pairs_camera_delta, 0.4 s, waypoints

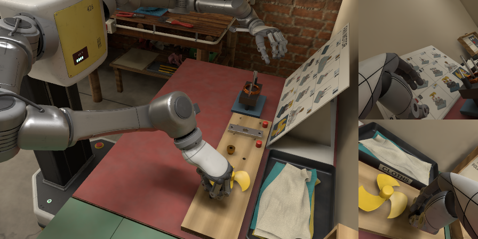R 81 172 784, -1 78 63, 82 36 -44, 6, tips 17 38 134, 26 60 135, 7 61 135, -11 45 64. L 338 -227 1171, 18 98 -11, -34 17 93, 39, tips 14 -23 134, 25 -79 136, 7 -79 135, -11 -80 132. Base. Camera 677, 1 -78 -63

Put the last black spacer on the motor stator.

R: position x=+5 y=-42 z=-22 rotation rx=+0.0 ry=-0.1 rz=-0.1 grip=-6 thumb thumb_x=+0 thumb_y=+6 thumb_z=-1 index index_x=+0 index_y=-3 index_z=-1 middle middle_x=+0 middle_y=-4 middle_z=-2 ring ring_x=+0 ring_y=+0 ring_z=+0 | L: position x=+0 y=+0 z=+0 thumb thumb_x=+0 thumb_y=+0 thumb_z=+0 middle middle_x=+0 middle_y=+0 middle_z=+0 | base forward=+0 left=+0 turn_left=+0.0
